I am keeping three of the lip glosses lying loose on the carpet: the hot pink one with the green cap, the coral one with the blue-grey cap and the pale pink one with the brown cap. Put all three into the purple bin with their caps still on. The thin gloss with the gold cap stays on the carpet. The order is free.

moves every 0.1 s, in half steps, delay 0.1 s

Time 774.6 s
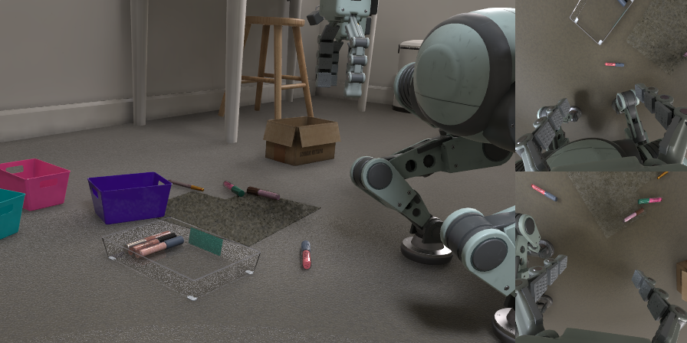C515 R543530543500600500479500598116e603432590 L527523458500600500480500598116e574475388

hold
R500504500 L500504500
R500512500e500512500 L500512500e500512500
R500518500e500518500 L500518500e500520500
R500512500 L500512500e500514500
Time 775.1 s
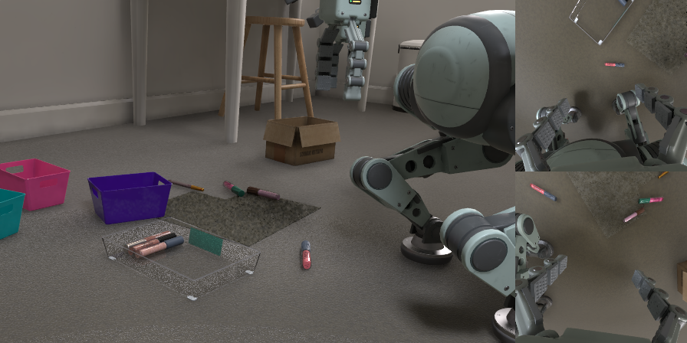C515 R543532543500600500479500598116e603433590 L527525458500600500480500598116e574476388

hold
hold
hold
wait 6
R495512502500506504489
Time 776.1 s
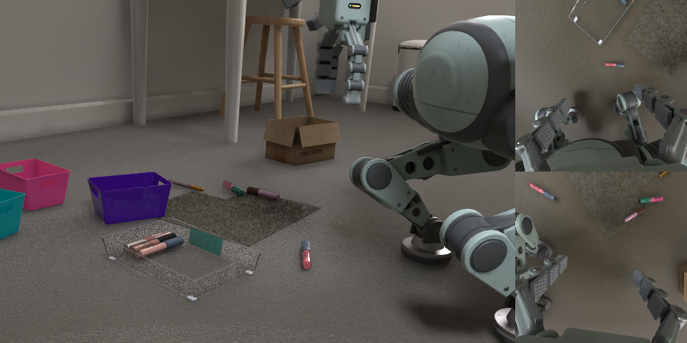C515 R543533543500600500479500598116e603435590 L527526458500600500480500598116e574477388

R489526506499512511479
R480538510499518517500
R474546512499522522468
R473548512501524522500
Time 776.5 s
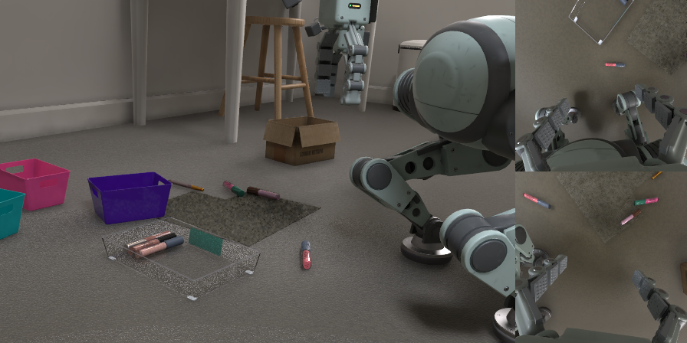C515 R540538545493600500488499599115e607439588 L527526458500600500480500598116e574477388

R473546512502526525466
R473544510503526526500
R474544508503526526481
R476544509506526525500
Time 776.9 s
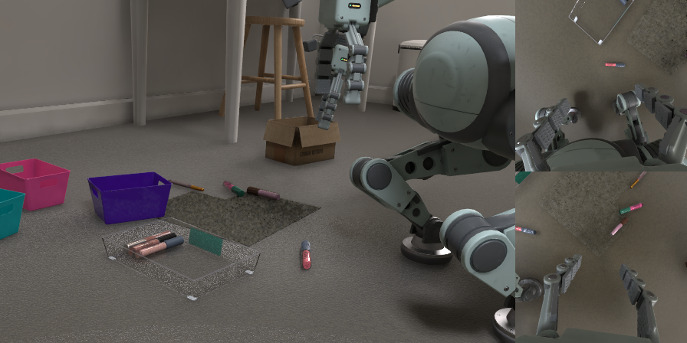C515 R534549547476597504507498600074e617451580 L527526458500600500480500598116e574477388

R479546508507526523484
R480548506509526524500
R482550505509528524485
R485554504511528525500
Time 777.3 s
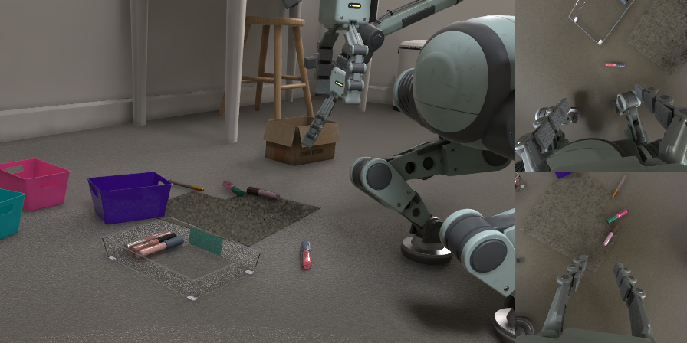C515 R529559549460591515527496596053e625466566 L527526458500600500480500598116e574477388

R485556504511526523500
R490554502511522518500
R493548501510520516500
R496538500509516513500
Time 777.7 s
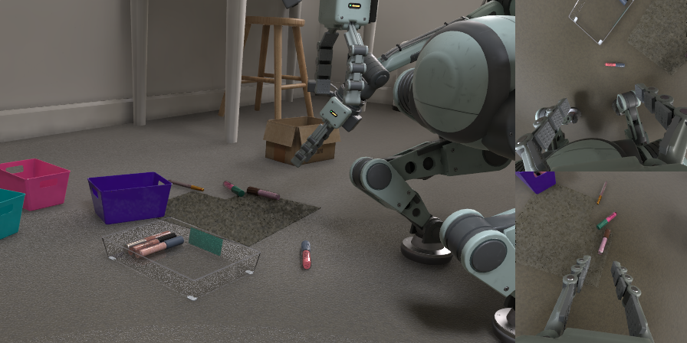C515 R526571550451582530546495589042e629479543 L527526458500600500480500598116e574477388

R496528500507510510500e492522450
R498514499
R500504500502502501500
hold
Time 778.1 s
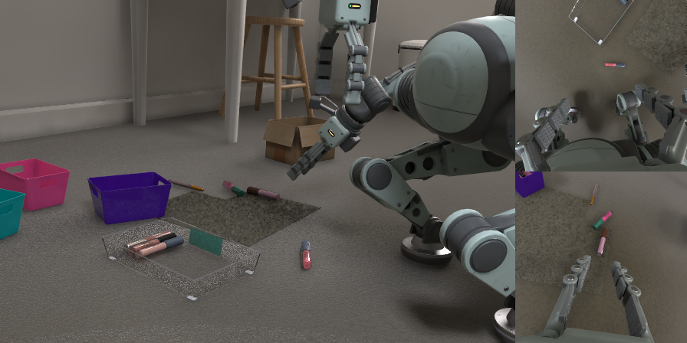C515 R525578549448576538553495585042e628484532 L527526458500600500480500598116e574478388

hold
R490516508495502502494
R478532519491504505500
R469544525490506507500
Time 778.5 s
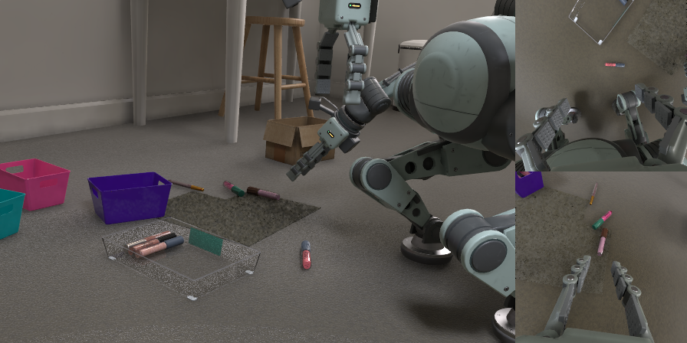C515 R524579550448577537554496584042e627485531 L527526458500600500480500598116e574477388

R466550526488506508500
R468546522
R474538519
R478530514500500500500
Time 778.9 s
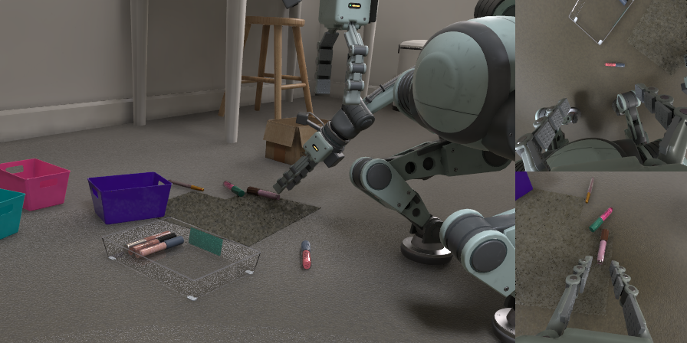C515 R517589555445577534557505582036e616488531 L527526458500600500480500598116e574477388

R485520508
R492510503
hold
hold
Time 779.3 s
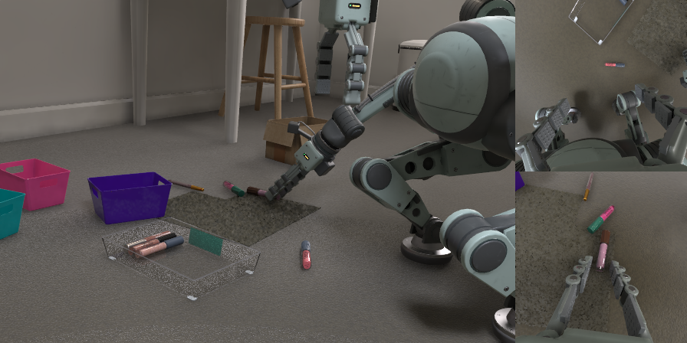C515 R513594558445576534557505582036e609490529 L527526458500600500480500598116e574477388

R502500501500500500476
hold
hold
hold
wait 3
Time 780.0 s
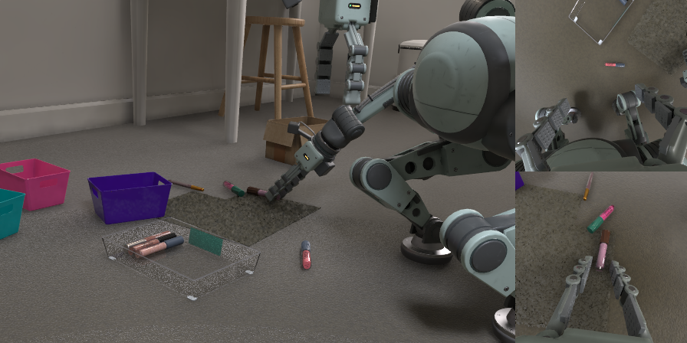C515 R514594558445576534557505582036e609490529 L527526458500600500480500598116e574477388

hold
hold
hold
hold
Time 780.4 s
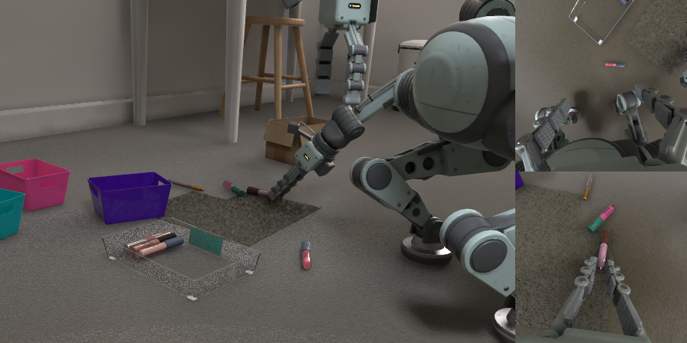C515 R514594558445576534557505582018e609490529 L527526458500600500480500598116e574477388

hold
R500498500
R500484500500500500490
R499468502
R497450501
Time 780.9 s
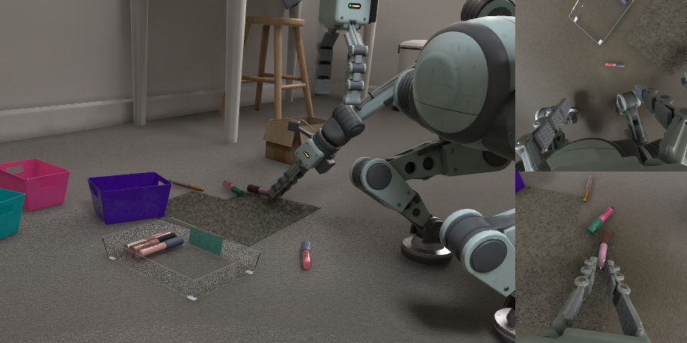C515 R514592558445577534557505582018e610489530 L527526458500600500480500598116e574477388

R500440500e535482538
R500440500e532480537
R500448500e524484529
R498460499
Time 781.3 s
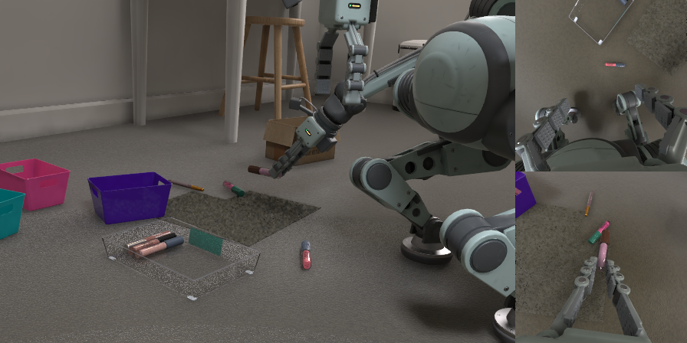C515 R514579558445577534557505582018e617486537 L527526458500600500479500598116e574477388

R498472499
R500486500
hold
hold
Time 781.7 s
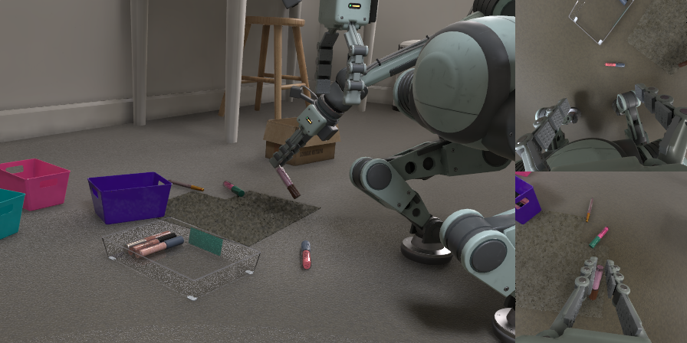C515 R514574558445577534557505582006e620484540 L527526458500600500480500598116e574477388

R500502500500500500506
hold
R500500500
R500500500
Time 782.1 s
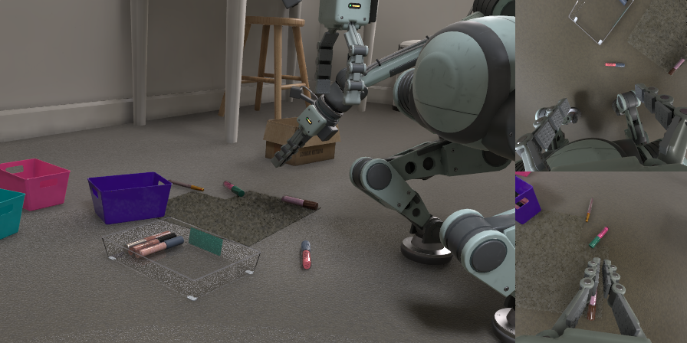C515 R513574558445576534557505582010e620484540 L527526458500600500480500598116e574477388

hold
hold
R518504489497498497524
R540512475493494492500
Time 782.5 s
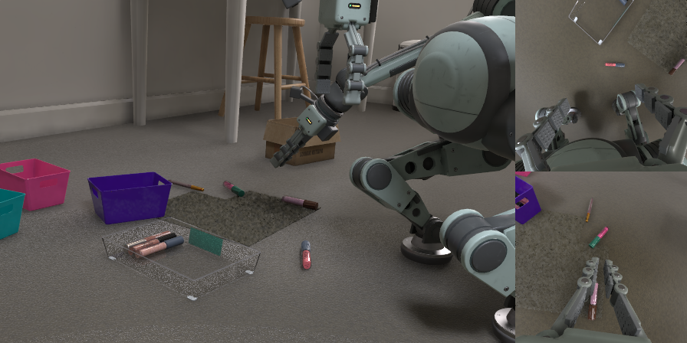C515 R514574557445577533557505582014e620484540 L527526458500600500480500598116e574477388

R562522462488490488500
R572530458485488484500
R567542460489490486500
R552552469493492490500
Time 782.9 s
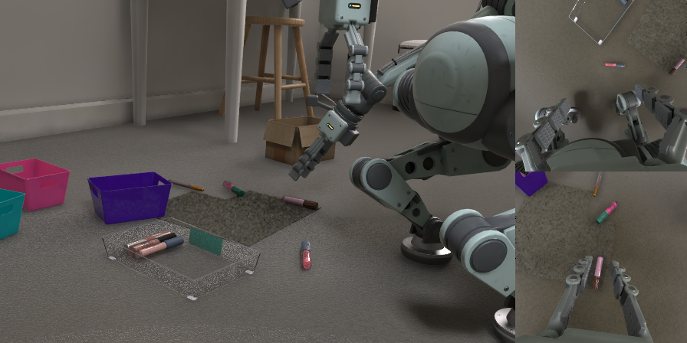C515 R528580549451584523551507586036e626480545 L527526458500600500479500598116e574477388

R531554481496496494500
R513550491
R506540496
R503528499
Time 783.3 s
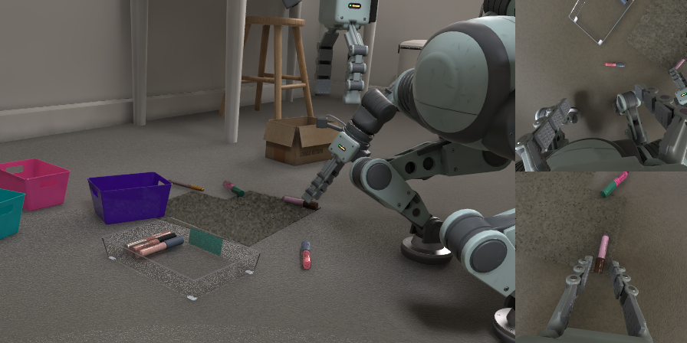C515 R534591546454586519549507587036e626482541 L527526458500600500480500598116e574477388

R500514500
hold
R500500500
R500500500500500500476
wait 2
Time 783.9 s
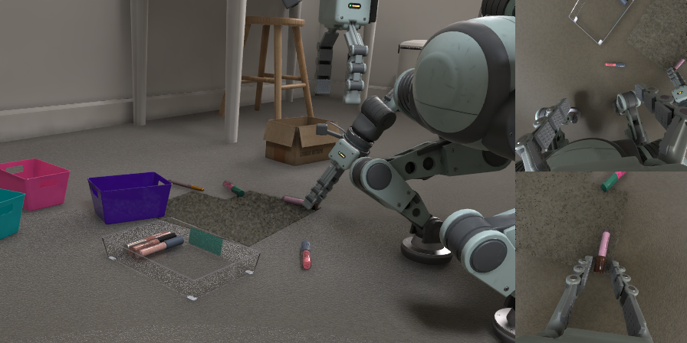C515 R534594545454586519549507587036e624483539 L527526458500600500480500598116e574477388

hold
hold
hold
hold
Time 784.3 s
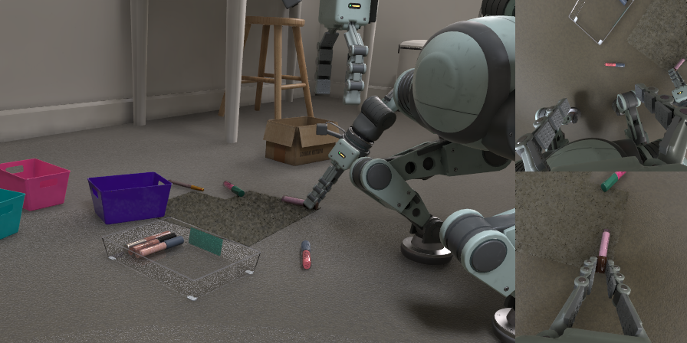C515 R534594545454586519549507587018e624483539 L527526458500600500480500598116e574477388

hold
R500498500500500500490
R500484500
R500468500e514486522
R500452500e521480530
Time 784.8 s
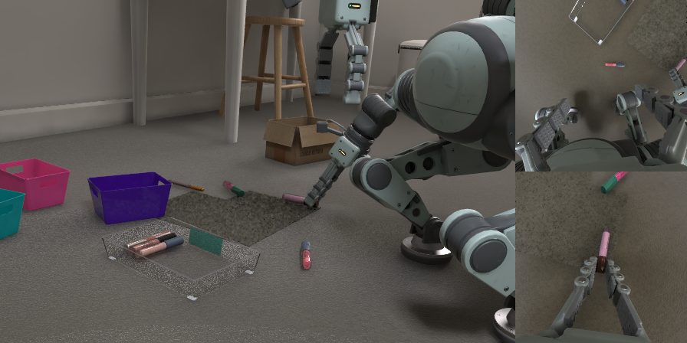C515 R534591545454586519549507587018e625482540 L527526458500600500480500598116e574477388

R500440500e526476530
R500438500e525476527
R498446499e518480524
R499460502
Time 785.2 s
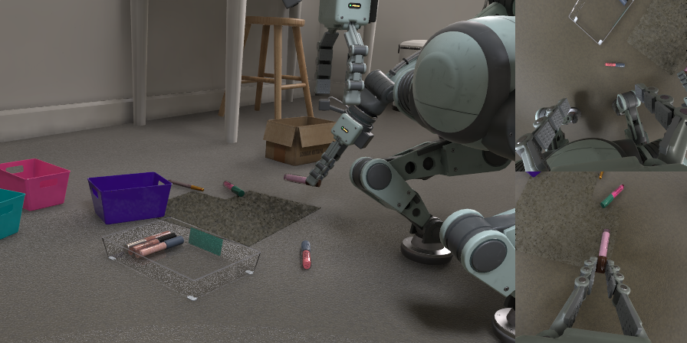C515 R534579545454587519549507587018e630477546 L527526458500600500480500598116e574477388

R499474502
R498486499
hold
hold
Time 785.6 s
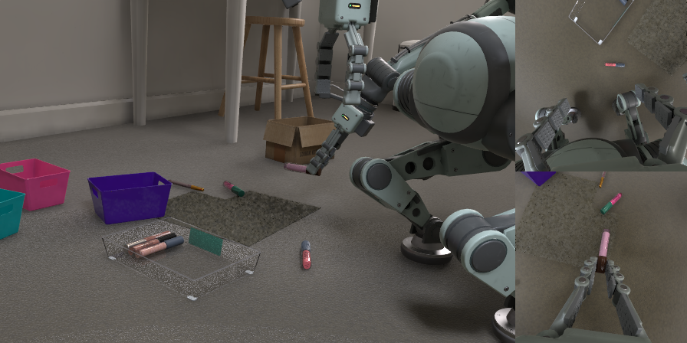C515 R534574545454586519549507587018e632475549 L527526458500600500480500598116e574478388

hold
R486488498503494499500
R466472493505488498500
R442460487509482495500
R423456484511474494500
